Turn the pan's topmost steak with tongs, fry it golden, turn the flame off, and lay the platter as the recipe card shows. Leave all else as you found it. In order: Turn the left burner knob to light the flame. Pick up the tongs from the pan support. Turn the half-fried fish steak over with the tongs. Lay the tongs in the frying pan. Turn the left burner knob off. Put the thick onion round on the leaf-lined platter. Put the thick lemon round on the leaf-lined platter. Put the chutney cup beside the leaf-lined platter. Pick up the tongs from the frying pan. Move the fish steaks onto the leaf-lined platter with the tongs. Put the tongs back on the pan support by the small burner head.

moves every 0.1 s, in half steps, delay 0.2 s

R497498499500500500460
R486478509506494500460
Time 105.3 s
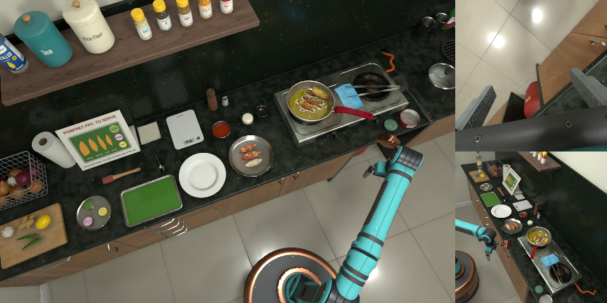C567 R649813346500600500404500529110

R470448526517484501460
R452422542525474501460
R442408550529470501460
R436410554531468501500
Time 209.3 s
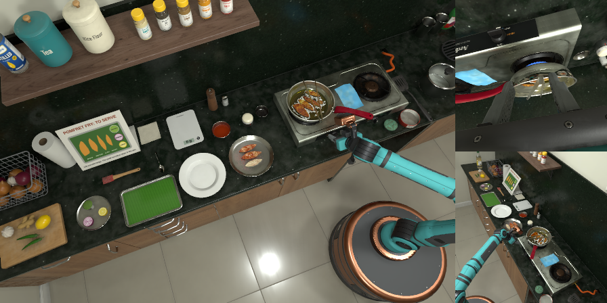C567 R613820405477571566406501466050

hold
hold
hold
hold
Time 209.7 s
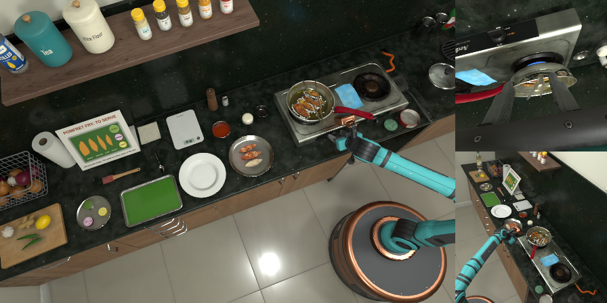C567 R613820405477571566406501466050

hold
hold
hold
hold
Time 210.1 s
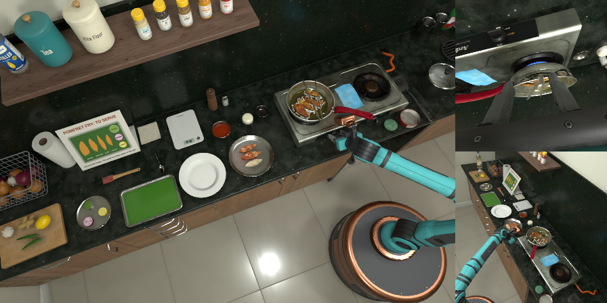C567 R613820405477571566406501466050

hold
hold
hold
hold
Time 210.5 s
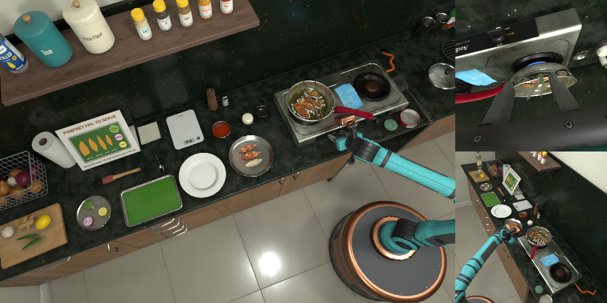C567 R613820405477571566406501466050

hold
hold
hold
hold
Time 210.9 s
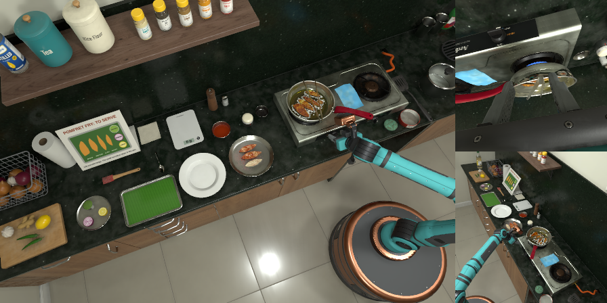C567 R613820405477571566406501466050

hold
hold
hold
hold
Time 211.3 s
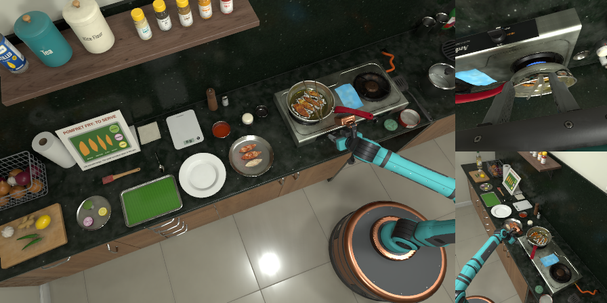C567 R613820405477571566406501466050

hold
hold
hold
hold
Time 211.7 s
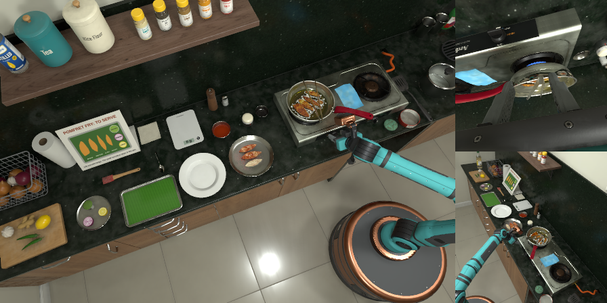C567 R613820405477571566406501466050

hold
hold
hold
hold
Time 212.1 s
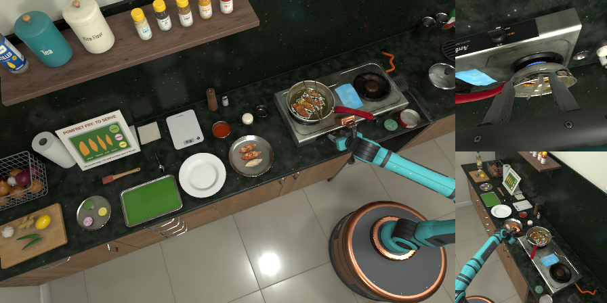C567 R613820405477571566406501466050

hold
hold
hold
hold
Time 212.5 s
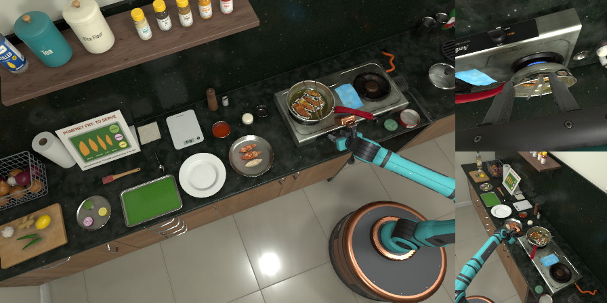C567 R613820405477571566406501466050

hold
hold
hold
hold
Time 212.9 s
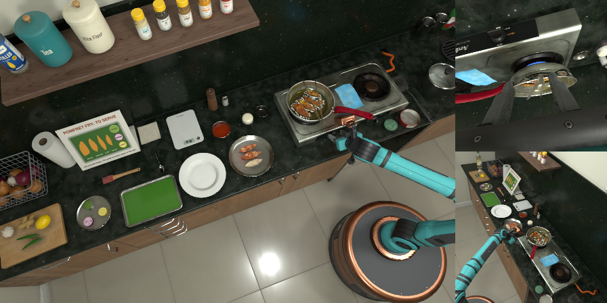C567 R613820405477571566406501466050

hold
hold
hold
hold
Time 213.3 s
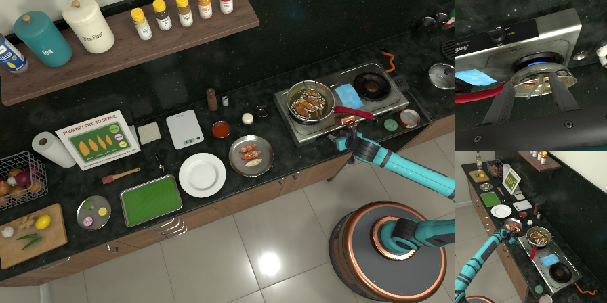C567 R613820405477571566406501466050

hold
hold
hold
hold
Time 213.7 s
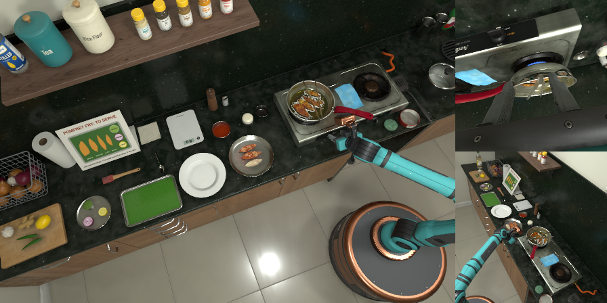C567 R613820405477571566406501466050

hold
hold
hold
hold
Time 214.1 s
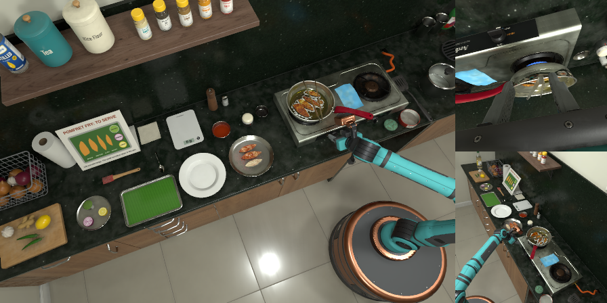C567 R613820405477571566406501466050

hold
hold
hold
hold
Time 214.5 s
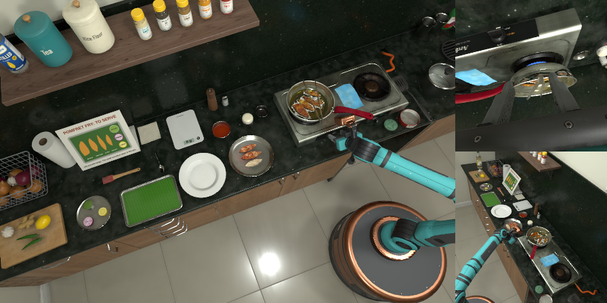C567 R613820405477571566406501466050

hold
hold
hold
hold
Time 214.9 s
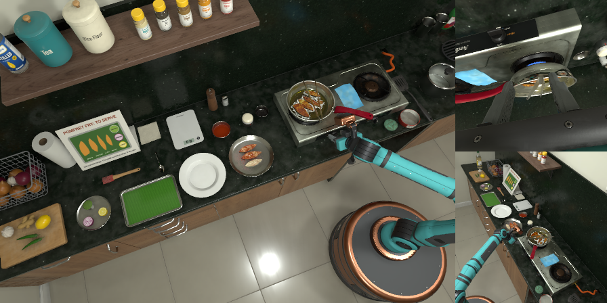C567 R613820405477571566406501466050

hold
hold
hold
hold
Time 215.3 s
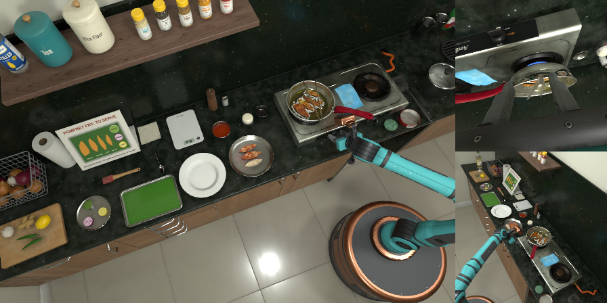C567 R613820405477571566406501466050

hold
hold
hold
hold
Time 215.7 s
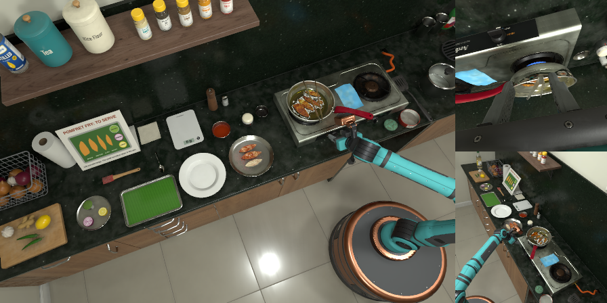C567 R613820405477571566406501466050

hold
hold
hold
hold
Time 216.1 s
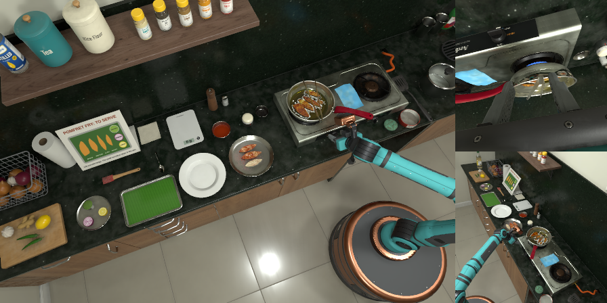C567 R613820405477571566406501466050

hold
hold
hold
hold
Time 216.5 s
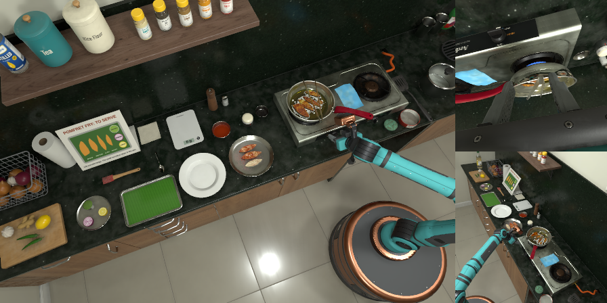C567 R613820405477571566406501466050

hold
hold
hold
hold
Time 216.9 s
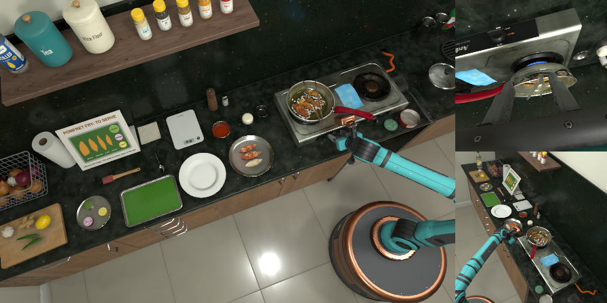C567 R613820405477571566406501466050

hold
hold
hold
hold
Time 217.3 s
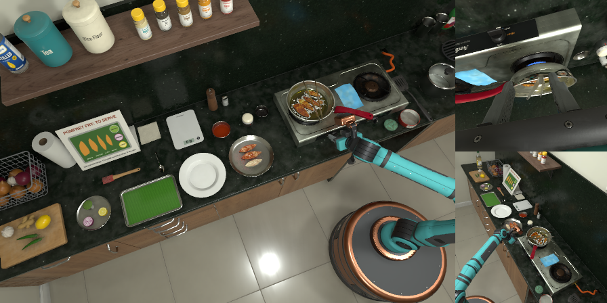C567 R613820405477571566406501466050

hold
hold
hold
hold
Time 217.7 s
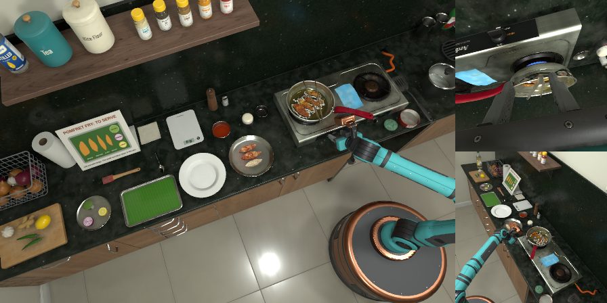C567 R613820405477571566406501466050

hold
hold
hold
hold
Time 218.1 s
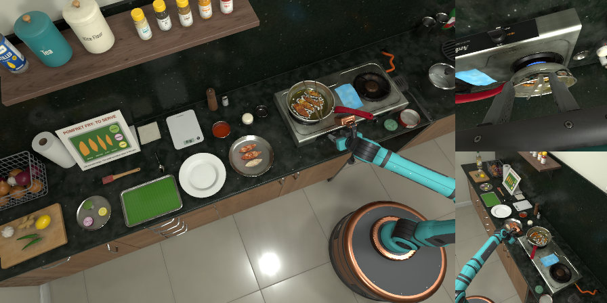C567 R613820405477571566406501466050

hold
hold
hold
hold
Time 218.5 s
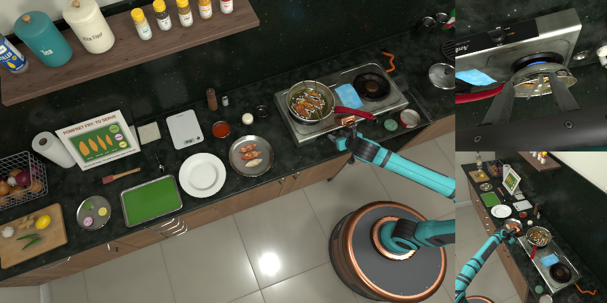C567 R613820405477571566406501466050

hold
hold
hold
hold
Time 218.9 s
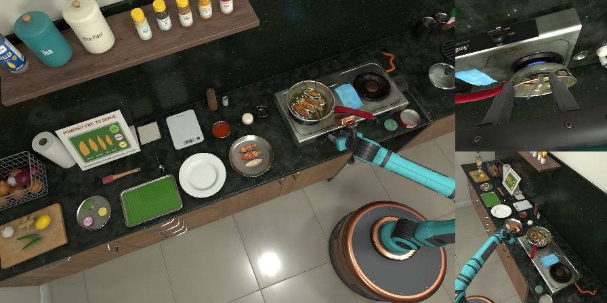C567 R613820405477571566406501466050

hold
hold
hold
hold
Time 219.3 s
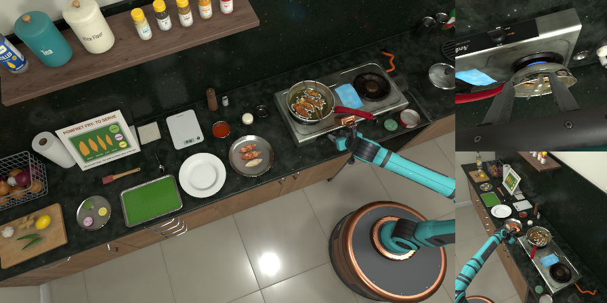C567 R613820405477571566406501466050

hold
hold
hold
hold
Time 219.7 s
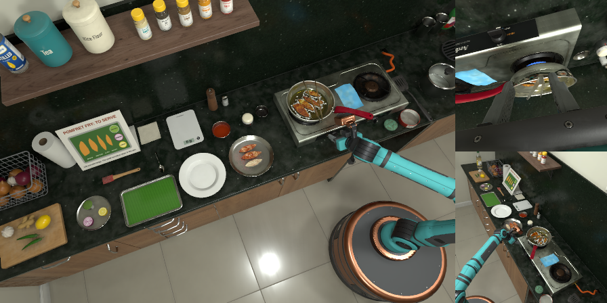C567 R613820405477571566406501466050

hold
hold
hold
hold
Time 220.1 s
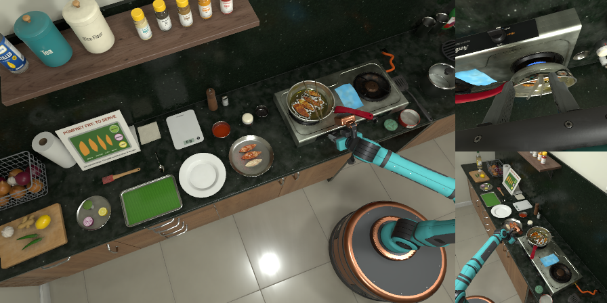C567 R613820405477571566406501466050

hold
hold
hold
hold
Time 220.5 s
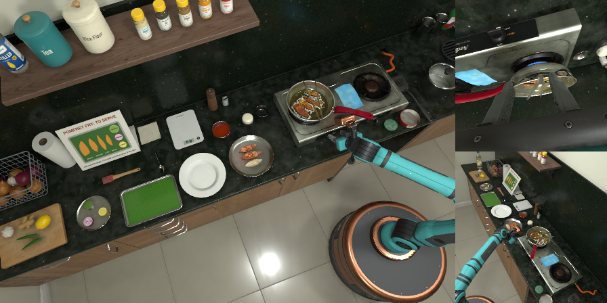C567 R613820405477571566406501466050

hold
hold
hold
hold
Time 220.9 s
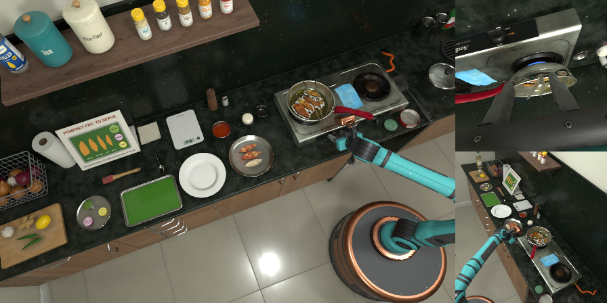C567 R613820405477571566406501466050

hold
hold
hold
hold
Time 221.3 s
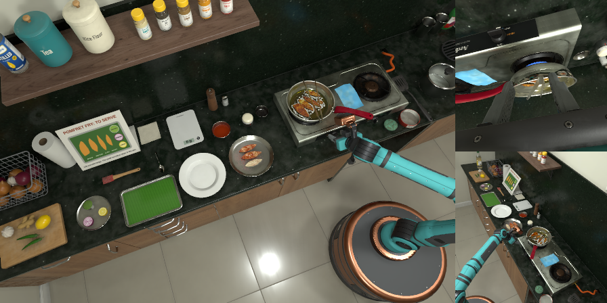C567 R613820405477571566406501466050

hold
hold
hold
hold
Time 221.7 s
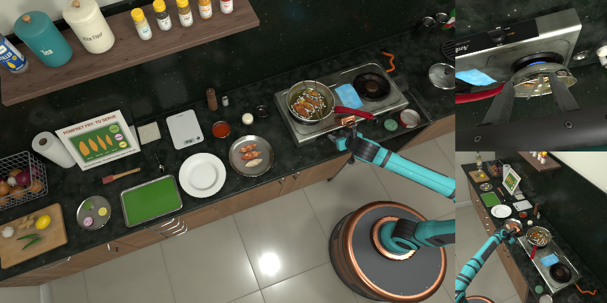C567 R613820405477571566406501466050

hold
hold
hold
hold
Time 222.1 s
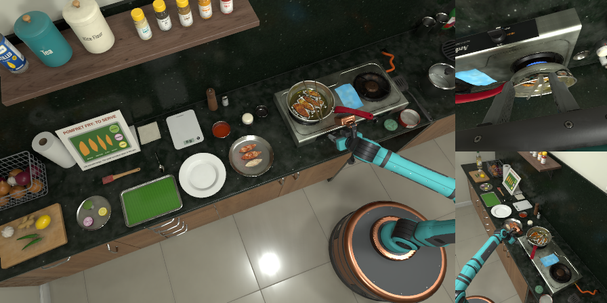C567 R613820405477571566406501466050

hold
hold
hold
hold
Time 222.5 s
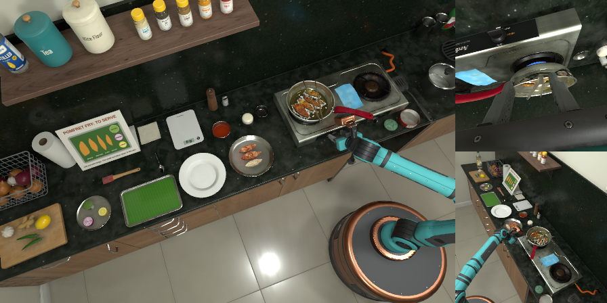C567 R613820405477571566406501466050

hold
hold
hold
hold
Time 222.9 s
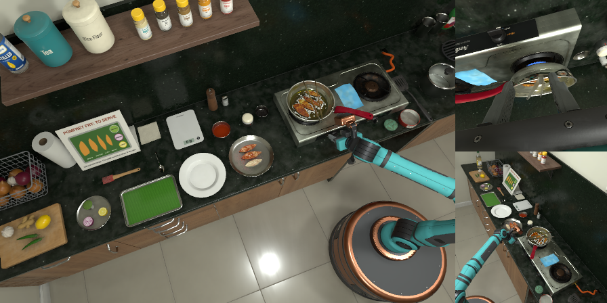C567 R613820405477571566406501466050

hold
hold
hold
hold
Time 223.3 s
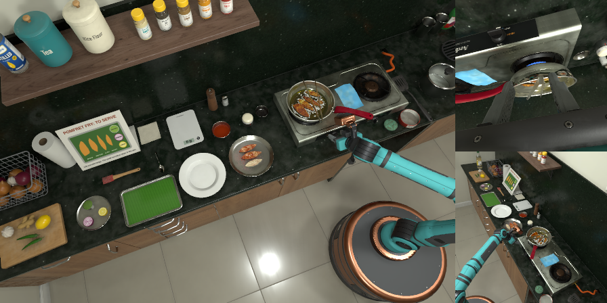C567 R613820405477571566406501466050

hold
hold
hold
hold
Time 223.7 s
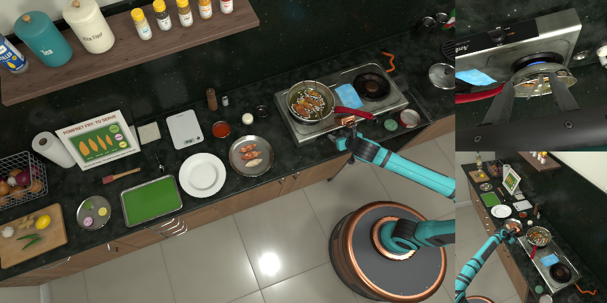C567 R613820405477571566406501466050

hold
hold
hold
hold
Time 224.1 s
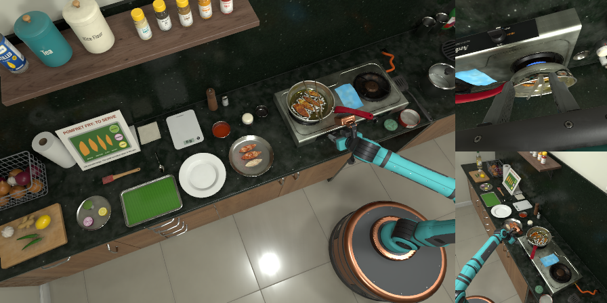C567 R613820405477571566406501466050

hold
hold
hold
hold
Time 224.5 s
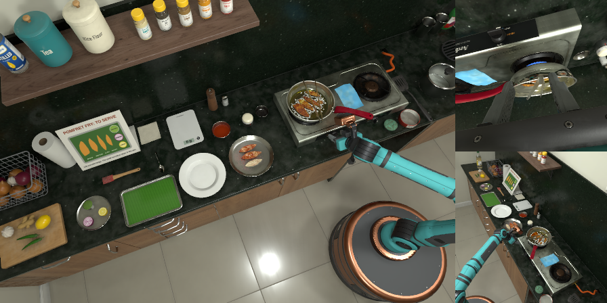C567 R613820405477571566406501466050

hold
hold
hold
hold
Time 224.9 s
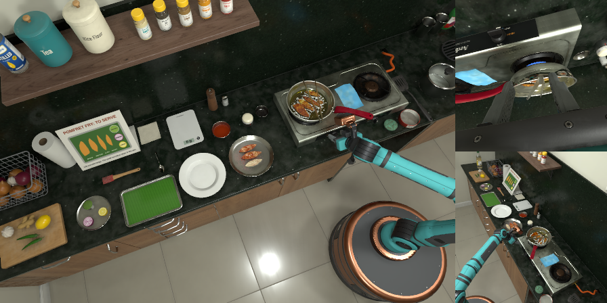C567 R613820405477571566406501466050

hold
hold
hold
hold
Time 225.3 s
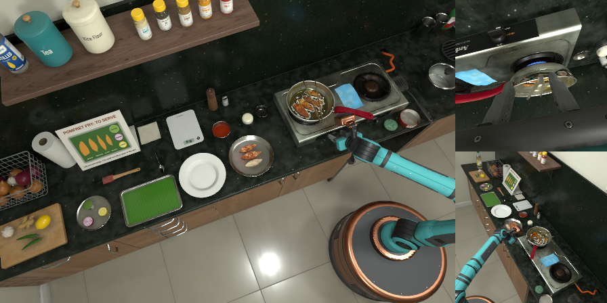C567 R613820405477571566406501466050

hold
hold
hold
hold
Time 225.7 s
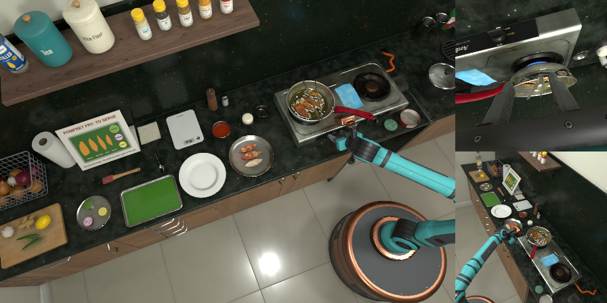C567 R613820405477571566406501466050

hold
hold
hold
hold
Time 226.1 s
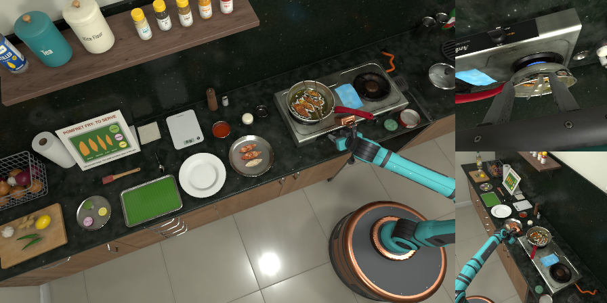C567 R613820405477571566406501466050

hold
hold
hold
hold
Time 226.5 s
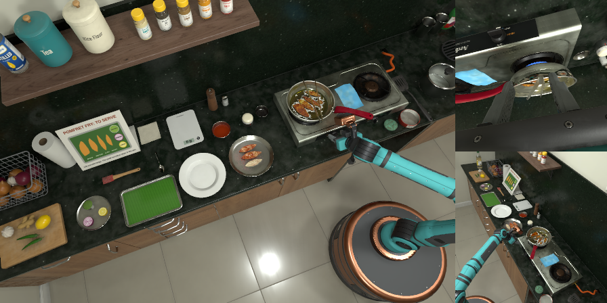C567 R613820405477571566406501466050

hold
hold
hold
hold
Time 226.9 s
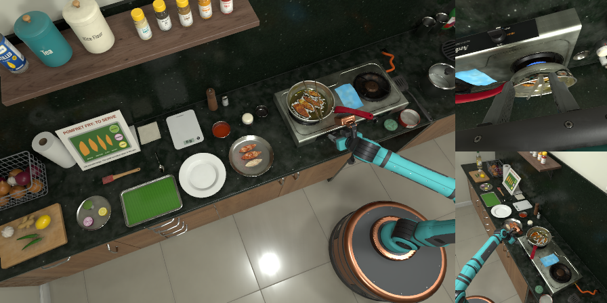C567 R613820405477571566406501466050

hold
hold
hold
hold
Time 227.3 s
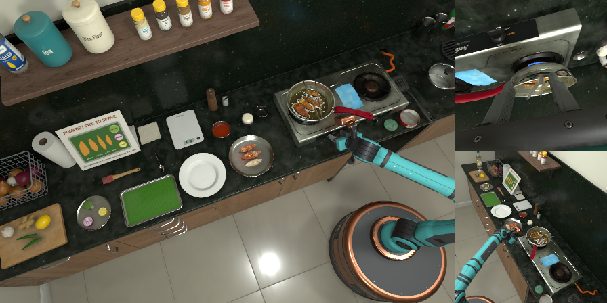C567 R613820405477571566406501466050

hold
hold
hold
hold
